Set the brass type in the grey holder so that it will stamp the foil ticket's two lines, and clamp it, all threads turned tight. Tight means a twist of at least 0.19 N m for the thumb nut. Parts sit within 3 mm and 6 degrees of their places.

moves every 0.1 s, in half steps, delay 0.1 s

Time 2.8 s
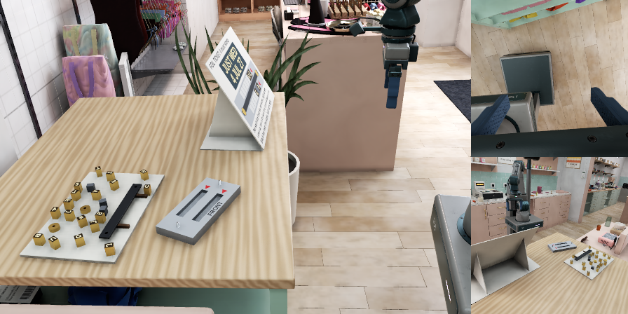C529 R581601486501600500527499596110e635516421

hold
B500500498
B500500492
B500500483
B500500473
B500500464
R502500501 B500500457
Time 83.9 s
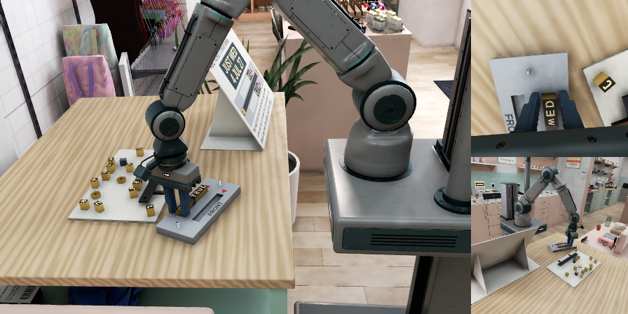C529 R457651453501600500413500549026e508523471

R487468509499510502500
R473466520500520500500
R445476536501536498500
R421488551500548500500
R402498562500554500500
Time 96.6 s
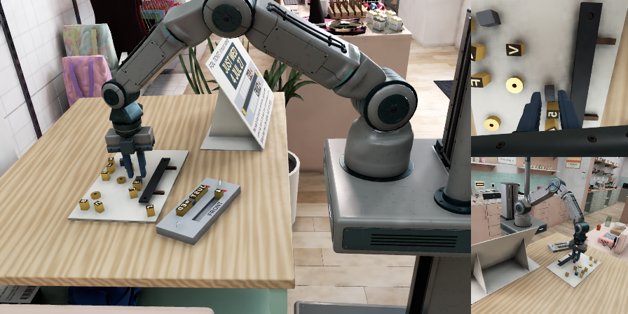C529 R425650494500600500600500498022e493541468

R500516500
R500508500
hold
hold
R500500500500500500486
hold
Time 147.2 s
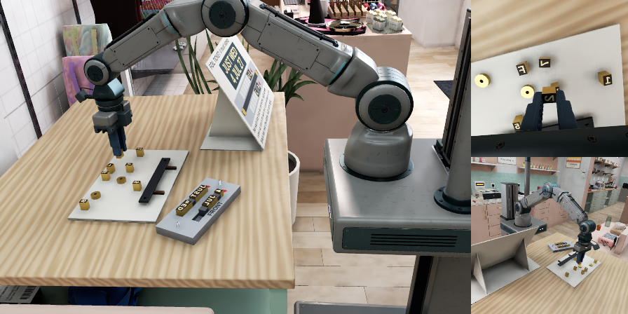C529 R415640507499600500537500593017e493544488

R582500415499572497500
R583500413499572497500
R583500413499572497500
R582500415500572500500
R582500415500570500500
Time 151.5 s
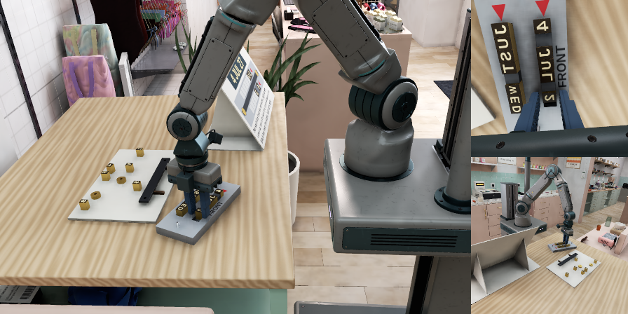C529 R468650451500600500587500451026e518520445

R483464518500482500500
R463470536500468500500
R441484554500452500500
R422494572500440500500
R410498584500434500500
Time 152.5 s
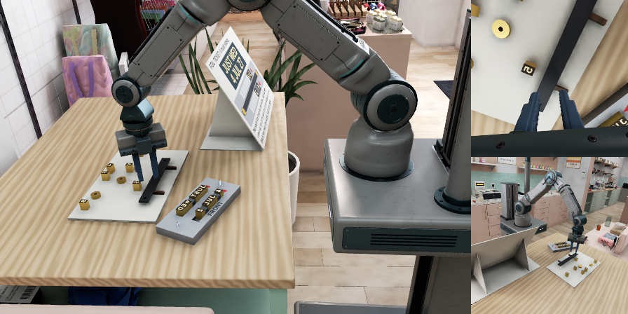C529 R433644484501600500592500540026e502529468

R403500589500434500500
R406502586500434500500
R414502579501436503500
R432506561501444503500
R454512540501460503500
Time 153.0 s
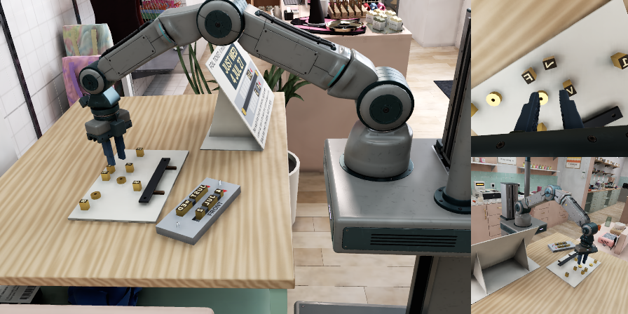C529 R409644507501600500553500585026e489550486

R472516522499476502500
R489514510
R496510503500496500500
R498504499
hold
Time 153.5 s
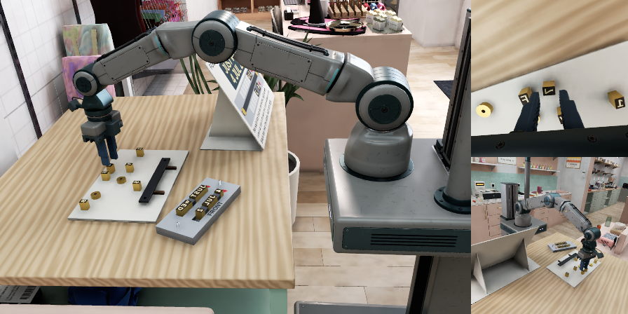C529 R404647511500600500539500592026e485561491

hold
hold
R502504501
R502510501500498500500
R502518501
R500522500
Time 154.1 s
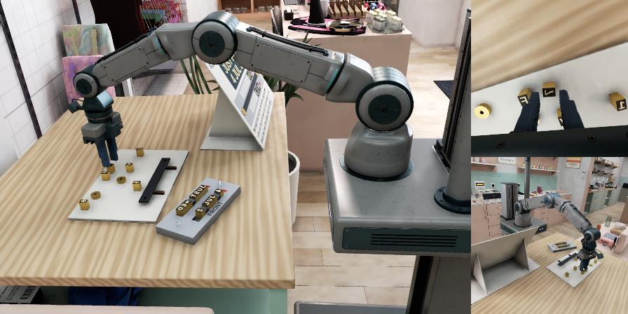C529 R404649511500600500538500592026e485561491

R500518500
R500512500
hold
hold
R500500500502500501484
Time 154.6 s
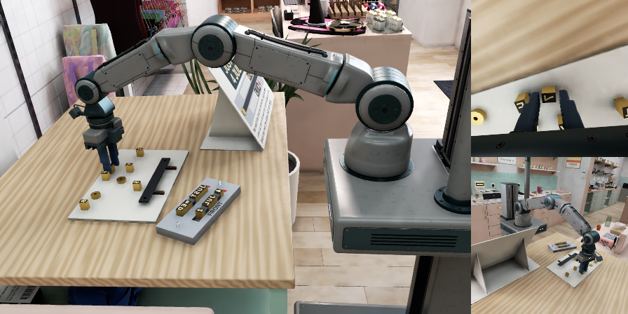C529 R404652511500600500538500592026e484563491

hold
hold
R500500500
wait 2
R500488500
R501474498
R504456495500504500500
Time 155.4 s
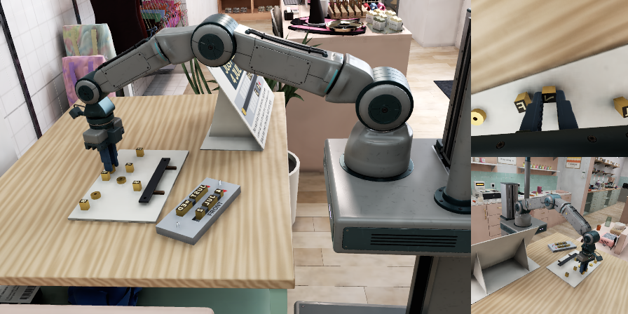C529 R404652511500600501538499592017e484562491

R511448490498510499500
R525452474498524499500
R545464457500540500500
R564478435500552500500
R579492420500560500500
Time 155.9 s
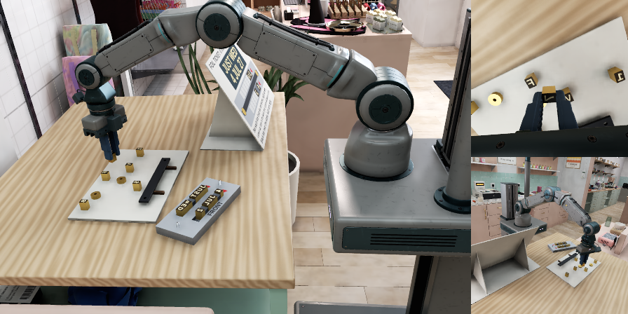C529 R409641506500600500554500584017e489549487

R586500415501564498500
R591500410499564497500
R591500410498564499500
R591498410498566499500
R591500410499566497500
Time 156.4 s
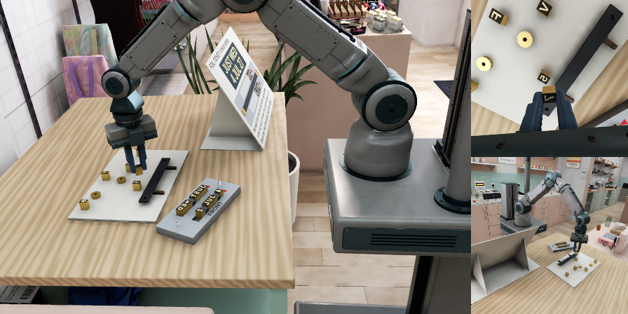C529 R432640483499600500591501541017e502529469

R589500409501564498500
R589500409501564498500
R587500413498564499500
R579502422498560499500
R566504434499556497500
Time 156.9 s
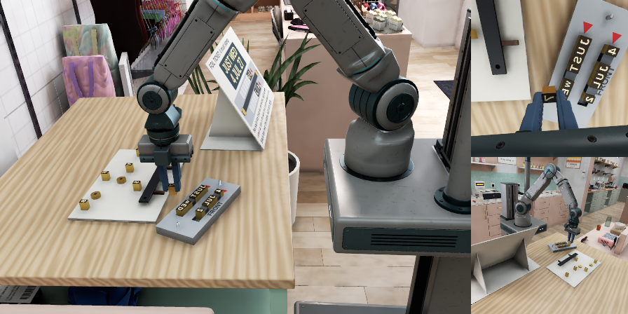C529 R455640459500600500598500483017e517518453

R546510453501542498500
R526518473500526500500
R511518490500512500500
R504514497
R500508500
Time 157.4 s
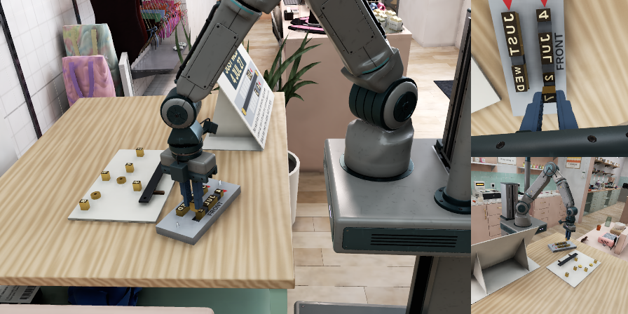C529 R466643448500600500587500452017e523516445

hold
hold
hold
R500500500
R500504500
R500506500
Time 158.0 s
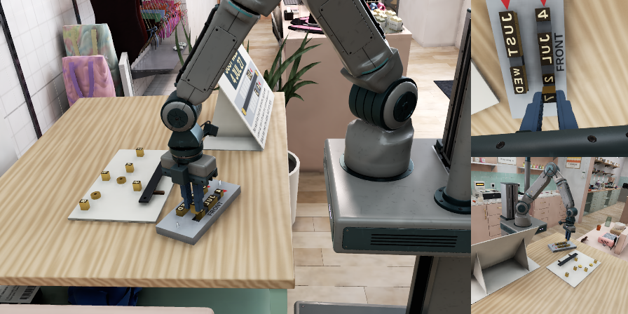C529 R466644448500600500587500452017e522517445

R500510500
R500510500
R500512500
R502512501
R502512501
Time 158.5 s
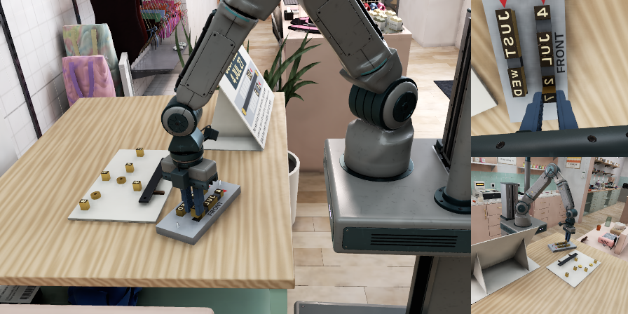C529 R466647448500600500587500452017e520518444

R500510500
R500510500
R499510502
R501510503
R502508501
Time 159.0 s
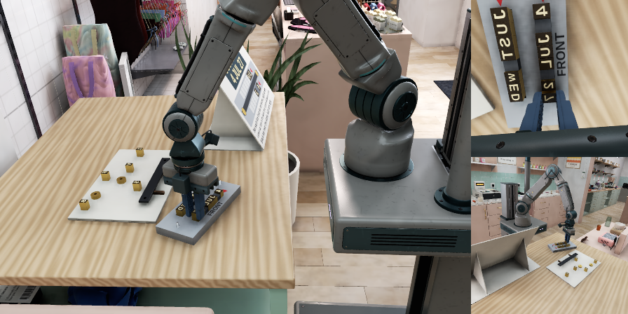C529 R466650448500600500588500452017e519520444

R500506500
hold
R500500500
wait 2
R500500500500500500510
R500500500500500500508
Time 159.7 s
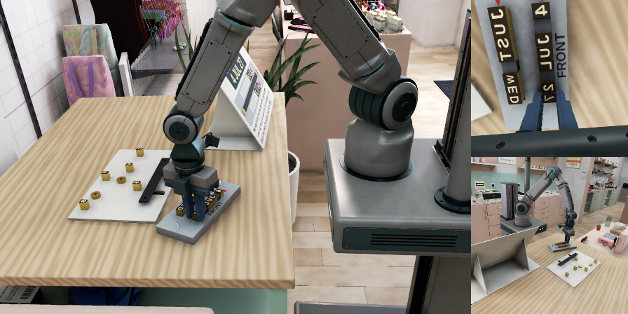C529 R466651448500600500588500452017e518520444

hold
hold
hold
hold
R500494500
R499484502
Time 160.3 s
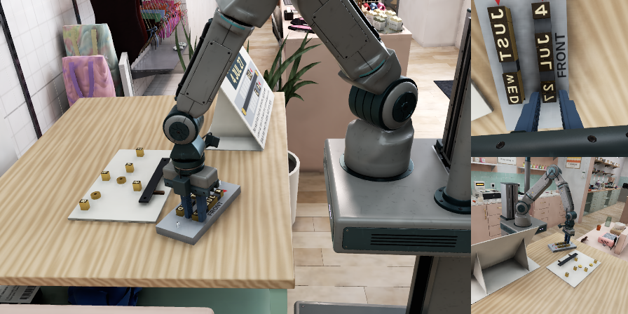C529 R466651448500600500588500452025e518520444

R494472508500498500508
R483466517500494500500
R462470533500488500500
R441484554500482500500
R423494570500476500500
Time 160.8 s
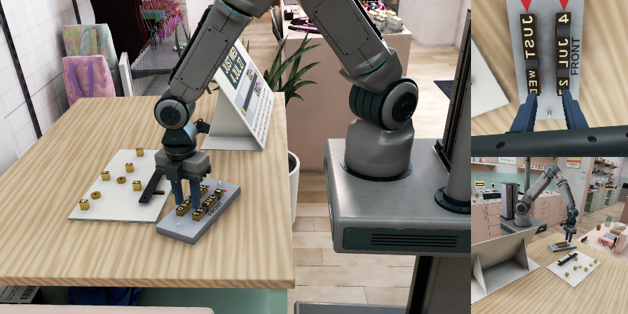C529 R461644453500600500590500457033e519518447

R412498580500474500500
R410500579500474500500
R416502575500474500500
R434508562500478500500
R454514540499486502500
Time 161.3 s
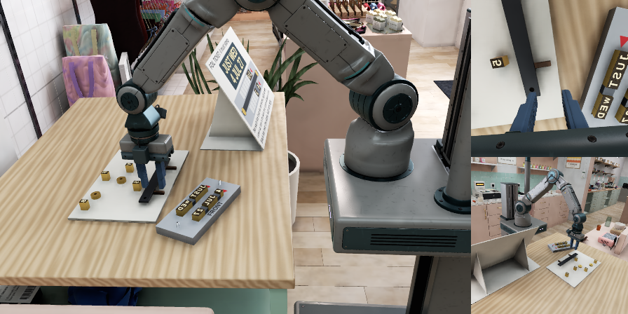C529 R439644473501600500598499480033e505527458

R475516521499492502500
R489514508
R496510503
hold
hold
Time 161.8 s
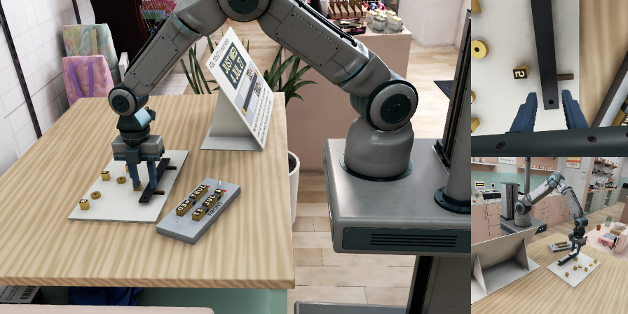C529 R434647478500600500599500485033e500532462

hold
R502506501500498500500
R503514504
R503522504
R502524501
R500522500
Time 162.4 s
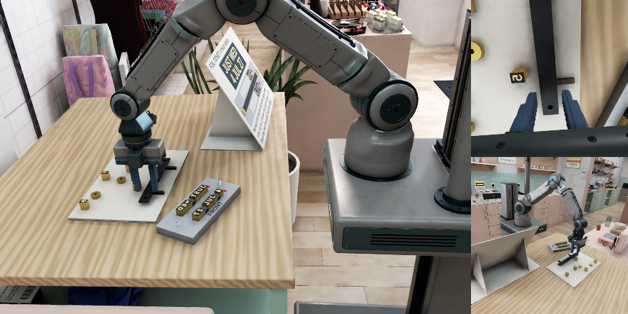C529 R434651478500600500599500486033e499533462

R500516500
hold
R499502502
R499500502500500500482
hold
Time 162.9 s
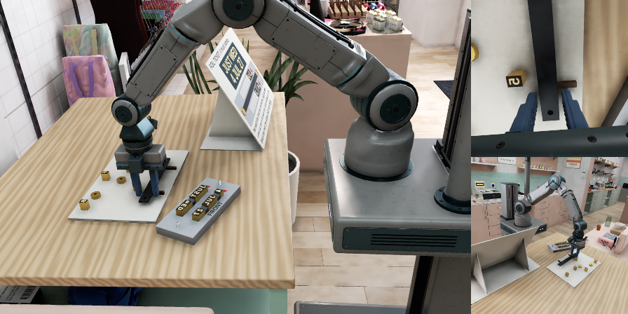C529 R434654478500600500599500486033e497535462

R500500500
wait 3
R500488500
R501474498
R504458495502502501500
R512450488502506501500
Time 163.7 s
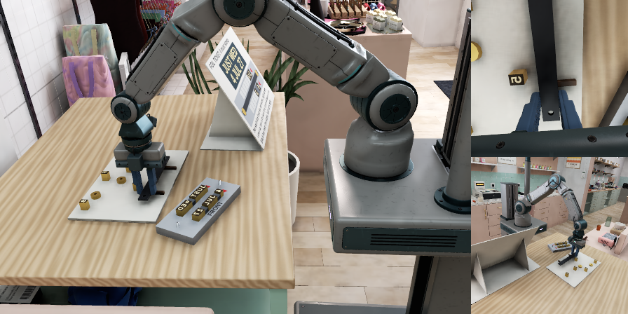C529 R434651478500600499599500486023e498534462

R522456473500510500500
R535470459501516498500
R550486442501520498500
R558496428503522499500
R563500423503522499500
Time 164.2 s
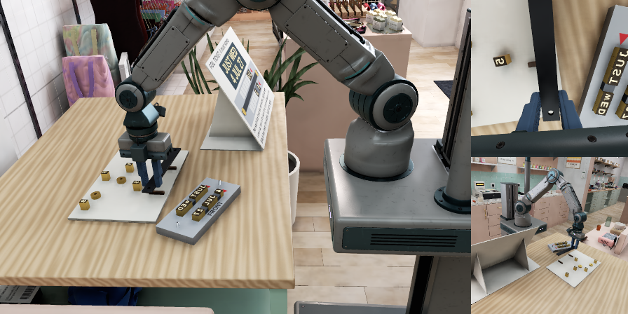C529 R441642469500600500597500474023e507526456

R562500425501522498500
R558502432501522498500
R550506442501520498500
R536514457501514498500
R521520474501510498500
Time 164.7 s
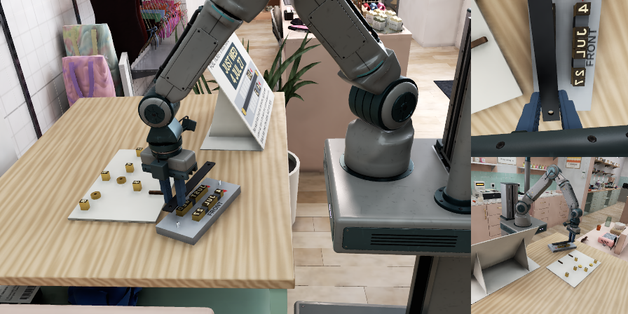C529 R457643450501600502589500455023e517520445

R510520489
R504516497
R500508500
hold
R500500500
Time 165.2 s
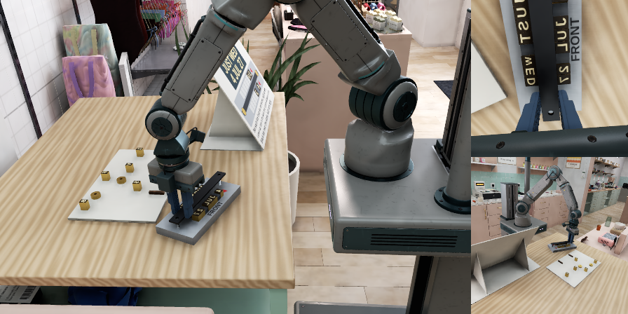C529 R459647447502600502587499451023e517522442

hold
hold
R500502500
R500504500
R500506500
R500508500
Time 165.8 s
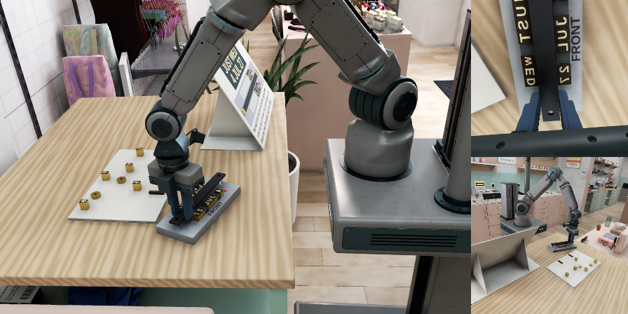C529 R459648447502600502587500451023e516522442

R500508500
hold
R502506501
R502510501
R500512500499500502500
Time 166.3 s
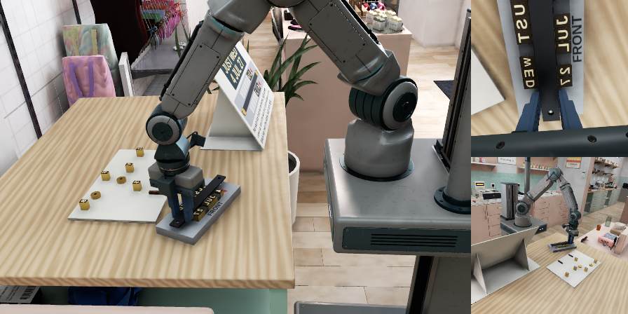C529 R460650447502600502587499451023e515523442

R500510500496500505500
R502506501
R499504502497500501500
hold
hold
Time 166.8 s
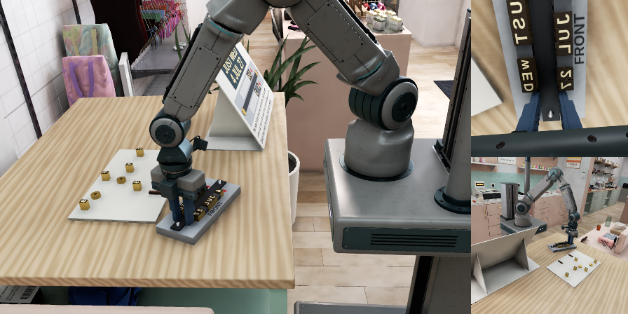C529 R459652447500600499587500451023e514523443

hold
R500500500499500502510
R500500500500500500508
hold
hold
R500496500
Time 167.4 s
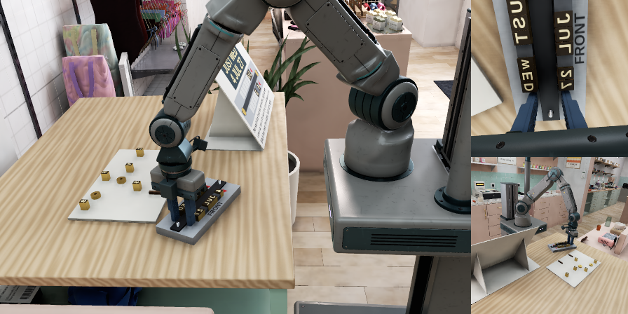C529 R459652447500600499587500452031e514524443

R499484502
R494472504499492502500
R481464511499478502500
R463464522500458500500
R439476535501436498500
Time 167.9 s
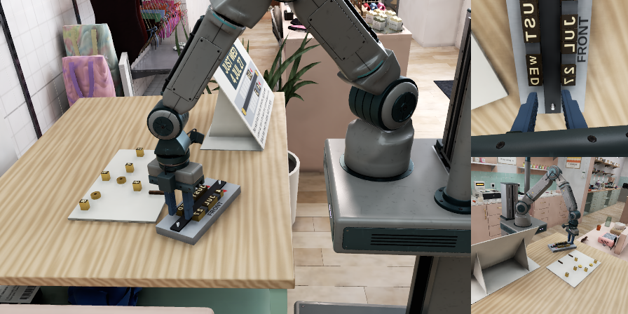C529 R458647448499600499591501458031e516521445

R418488548500418500500
R402498558500408500500
R395498563502406501500
R393500563501406503500
R391500562499404502500
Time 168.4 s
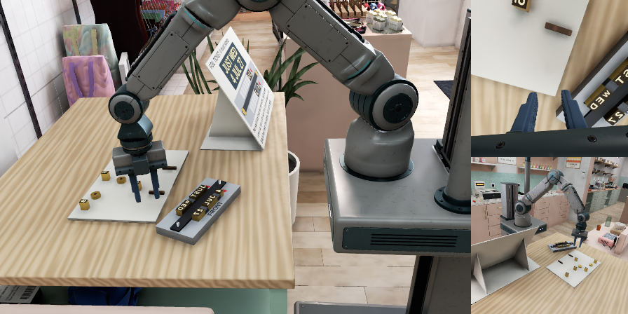C529 R436644461501600499595500530031e504529458

R391500564499404502500
R396500562501406503500
R406500555501408503500
R421504545501418503500
R443512533501440503500
